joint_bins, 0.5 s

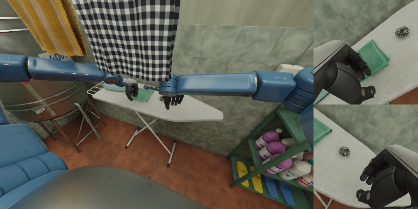R joints 97 9 -98 107 -127 88 -78, 667 159 991, 9 0 -100, 100 -1 9, 25, tips 21 42 176, 30 88 178, 6 89 178, -18 89 173, -39 94 155. L joints -39 108 27 118 61 -43 56, 685 453 962, 5 0 -100, -100 1 -5, 30, tips 21 -40 176, 30 -91 178, 6 -91 178, -18 -92 173, -40 -95 155. Torso joints 337. Camera 136 35 1459, 70 28 -65, 37 -93 0

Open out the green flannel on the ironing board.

128 124 127 128 126 131 131 42 128 128 128 128 128 128 128 128 128 128 128 128 128 128 128 116 142 132 120 126 136 139 51 128 128 129 128 128 128 128 127 128 128 128 128 128 128 128 128
